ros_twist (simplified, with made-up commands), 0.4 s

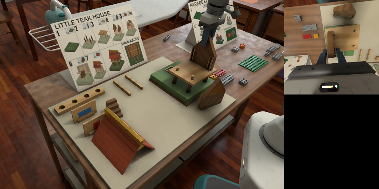R 411 -259 231, 1 0 -100, 42 91 1, 32. Base. Camera 346 620 651, 27 -71 -66, -92 -40 5

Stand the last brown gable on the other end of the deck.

twist: {linear: {x: -0.010, y: 0.011, z: 0.143}, angular: {x: -0.01, y: 0.02, z: 0.11}}
gripper: {position: 0.032}
cmd_vel: {linear: {x: 0.000, y: 0.000}, angular: {z: 0.000}}
